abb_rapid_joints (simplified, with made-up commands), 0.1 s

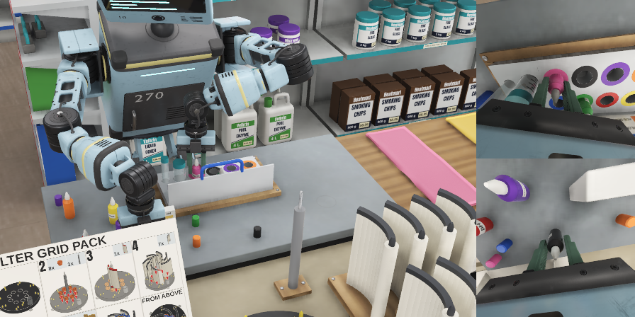R joints 114 21 -85 53 -96 90 -148, 665 -205 46, -1 0 -100, -1 100 0, 33. L joints 133 17 -109 120 88 -70 83, 388 22 52, 10 -3 -99, 34 94 0, 27. Torso joints 377. Base. Camera 1914 -425 1142, -78 30 -55, 34 94 2
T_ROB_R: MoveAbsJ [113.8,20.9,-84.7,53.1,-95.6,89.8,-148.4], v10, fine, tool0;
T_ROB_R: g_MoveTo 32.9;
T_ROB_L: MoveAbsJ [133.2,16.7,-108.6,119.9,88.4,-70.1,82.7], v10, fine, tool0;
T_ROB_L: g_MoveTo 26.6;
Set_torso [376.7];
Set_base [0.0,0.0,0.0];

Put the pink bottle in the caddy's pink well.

T_ROB_R: g_MoveTo 32.6;
T_ROB_L: MoveAbsJ [133.2,16.7,-108.6,119.9,88.4,-70.2,82.6], v10, fine, tool0;
T_ROB_L: g_MoveTo 21.6;
